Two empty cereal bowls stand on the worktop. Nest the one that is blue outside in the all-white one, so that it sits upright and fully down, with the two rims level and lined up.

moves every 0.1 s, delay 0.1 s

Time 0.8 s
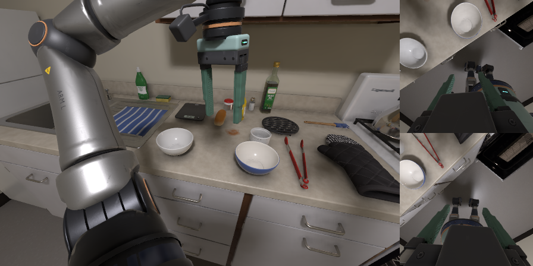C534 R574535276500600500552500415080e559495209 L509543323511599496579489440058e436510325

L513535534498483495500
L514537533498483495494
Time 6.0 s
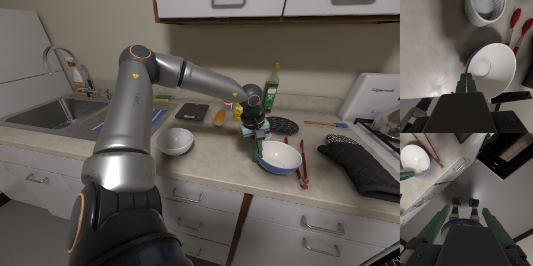C534 R574535276500600500552500415080e559495209 L549596350531595502595469504003e462518339

hold
L500487500
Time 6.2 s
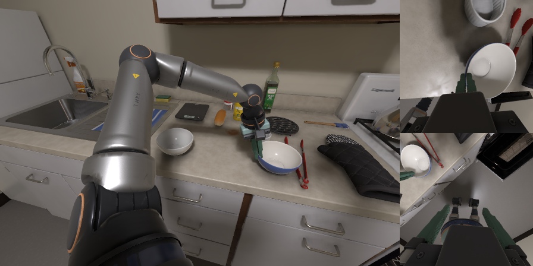C534 R574535276500600500552500415080e559495209 L549596350530595502595470504003e463518339

L500474501
L498463501
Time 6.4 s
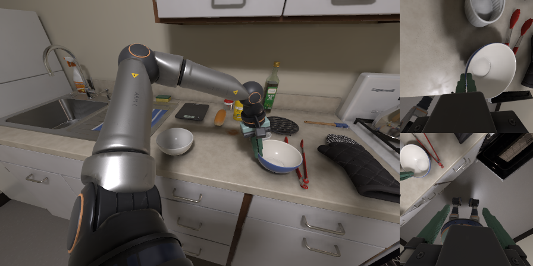C534 R574535276500600499552500415080e559495209 L548590350530595502595470504003e462517338

L495462501
L494468502
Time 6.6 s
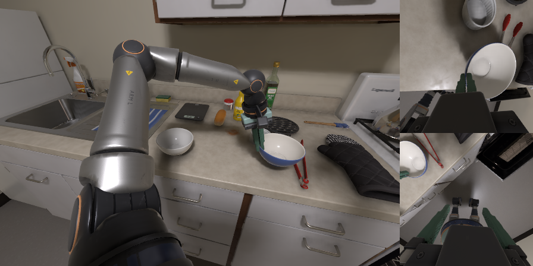C534 R574535276500600500552500415080e559495209 L548584350530595502595470504003e461516337

L495478502
L497489501
